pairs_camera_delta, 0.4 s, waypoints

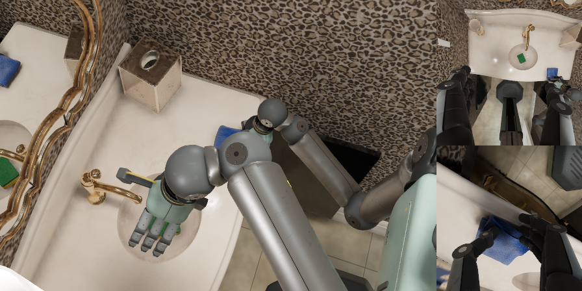R 92 -2 1609, -21 36 91, 35 90 -27, 34, tips 0 -27 144, 23 25 146, 0 25 147, -23 25 146. L -103 113 961, -28 32 90, 32 -86 40, 126, tips 0 76 145, 23 -74 147, 0 -74 147, -23 -74 147. Camera 2349, 4 -42 -91

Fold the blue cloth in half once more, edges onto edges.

R: position x=+0 y=-3 z=+2 rotation rx=-1.1 ry=+1.1 rz=+2.5 grip=+17 thumb thumb_x=+0 thumb_y=-12 thumb_z=+1 index index_x=+0 index_y=+5 index_z=+0 middle middle_x=+0 middle_y=+5 middle_z=+0 ring ring_x=+0 ring_y=+10 ring_z=+1 | L: position x=+0 y=+0 z=+0 rotation rx=-0.1 ry=+0.0 rz=+0.0
